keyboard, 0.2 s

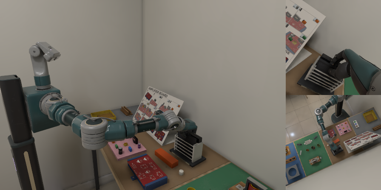R 230 480 825, 20 93 30, 77 -34 53, 6, tips 16 36 124, 24 58 125, 6 56 126, -10 43 56, -22 42 51. Base. Camera 1415, 0 30 95, 100 0 0

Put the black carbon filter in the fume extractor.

> d1 f6 x6
